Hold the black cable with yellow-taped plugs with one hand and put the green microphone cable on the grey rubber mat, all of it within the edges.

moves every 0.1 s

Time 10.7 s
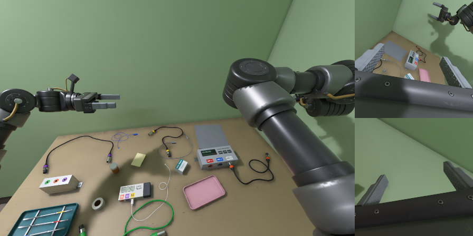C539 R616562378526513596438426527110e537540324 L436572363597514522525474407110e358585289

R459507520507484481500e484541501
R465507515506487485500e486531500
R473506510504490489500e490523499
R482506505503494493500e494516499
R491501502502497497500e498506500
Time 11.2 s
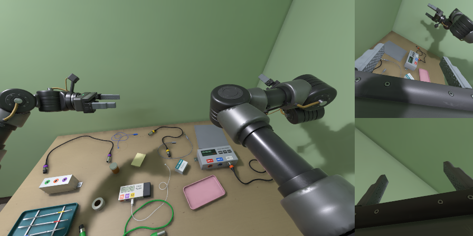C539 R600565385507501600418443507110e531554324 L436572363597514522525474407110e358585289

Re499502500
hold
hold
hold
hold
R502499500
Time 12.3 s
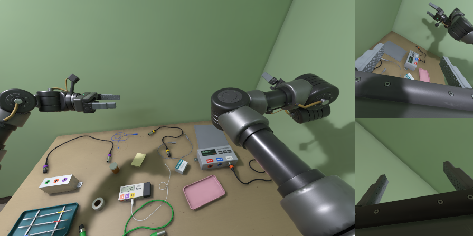C539 R604562384508500600415448507110e532558325 L436572363597514522525474407110e358586289

R520481495501503493500e510507503
R522478494502504492500e512507503
R522474493502504490500e513507503
R522470492502503489500e515509503
R519467491501503488500e514512503
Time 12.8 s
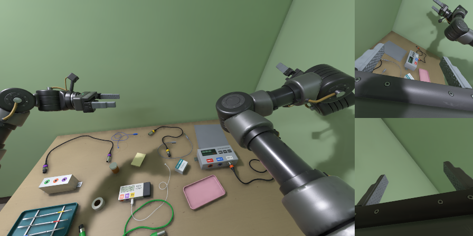C539 R615548381514496599408463511110e539562326 L436572363597514522525474407110e358585289

R517465491501503487500e515512502
R513463491501503485500e516513502
R507461492500502484500e517515501
R500460494499501483500e518516500
R493461495498501482500e518517501
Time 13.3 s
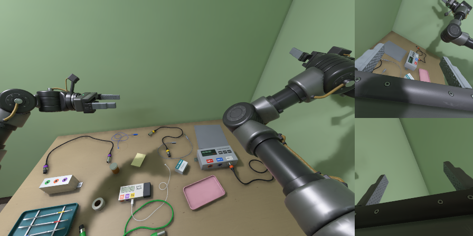C539 R619530378515494599402489515110e548571326 L436572363597514522525474407110e358585289

R485463497498500481500e518517499
R476467501497499480500e518517497
R467473505495499479500e518520497
R458480508494498478500
R451490511492498477500
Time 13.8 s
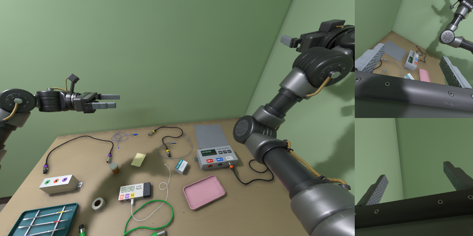C539 R603516380513499599404526512110e560582325 L436572363597514522525474407110e358585289

R445499513491497477500e519521493
R441509515491497477500
R440516515493498478500
R441521514494499478500
R442525512495498479500e522514491
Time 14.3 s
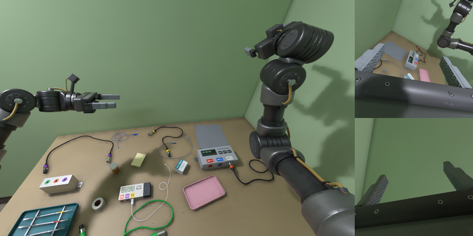C539 R574523389513510599422562504110e575592320 L436572363597514522525474407110e358585289

R444529511497497480500e519511491
R442534509498496481500e519509492
R441536506499494482500e518505494
R438537502499492483500e512501496
R435534497499490484500e505496500
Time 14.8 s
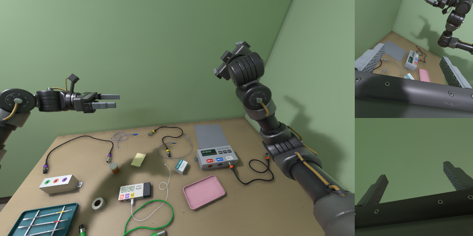C539 R545541393509511599445583496110e586594316 L436572363597514522525474407110e358585289

R433531491500489484500e500492503
R432527486500488485500e493489507
R434524483500488486500e489486509
R438523481500488486500e486484510
R445526479501489486500e490483508
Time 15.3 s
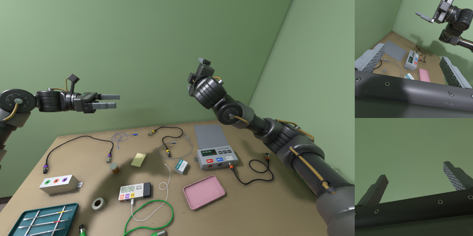C539 R513555386492511599470595488110e585585319 L436572363597514522525474407110e358585289

R453528479501490486500e490483508
R462530480500492486500e491484507
R469532482500493486500e492485504
R476533483500493487500e494485505
R482533485500494487500e495486504
